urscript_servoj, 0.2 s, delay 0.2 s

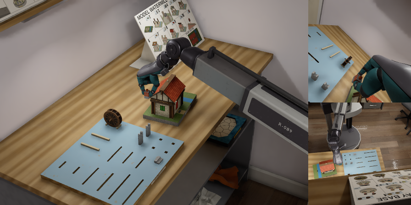R joints 30 101 180 13 -65 -21, 728 -325 1017, 2 0 -100, 98 -17 2, 0, tips 15 35 122, 16 61 122, 7 33 70, -8 28 65, -16 31 56. Torso joints 592. Base. Camera 345 1084 1954, 20 -80 -56, -97 -24 -2
servoj([0.5177, 1.7577, 0.180, 0.2348, -1.1364, -0.3735])
rq_move(255)
set_thumb([0.015, 0.035, 0.122])
set_index([0.016, 0.061, 0.122])
set_middle([0.007, 0.033, 0.070])
set_ring([-0.008, 0.028, 0.065])
set_little([-0.016, 0.031, 0.056])
set_torso([0.592])
set_base([0.000, 0.000, 0.0000])

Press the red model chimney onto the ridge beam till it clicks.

servoj([0.6529, 1.7850, 0.197, 0.2912, -1.1805, -0.4698])
rq_move(254)
set_thumb([0.020, 0.063, 0.108])
set_index([0.021, 0.033, 0.111])
set_ring([-0.008, 0.028, 0.063])
set_little([-0.016, 0.031, 0.057])
